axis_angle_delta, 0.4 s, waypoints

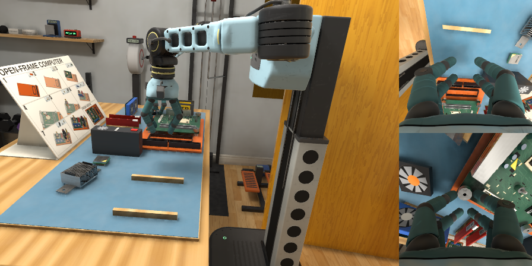R 506 -131 54, 7 5 -100, -56 83 0, 26, tips 18 -21 130, 19 21 131, -19 11 127, -19 -11 128. L 401 320 143, 0 0 -100, 100 8 0, 31, tips 18 23 131, 19 -24 131, -19 -23 131, -19 23 131. Base. Camera 289 1030 396, 1 -94 -35, -100 -4 6

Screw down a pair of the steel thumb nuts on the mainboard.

right position: -0.1 0.2 0.0; rotation: 0.00 0.00 1.00 10.8; gripper: 2.6; thumb: 0.0 0.0 0.1; index: 0.0 0.0 0.0; middle: 0.0 1.0 0.3; ring: 0.0 -1.0 0.3
left position: 0.0 0.0 0.0; gripper: 3.1; thumb: 0.0 0.0 0.0; index: 0.0 0.0 0.0; middle: 0.0 0.0 0.0; ring: 0.0 0.0 0.0
base: 0.0 0.0 0.0
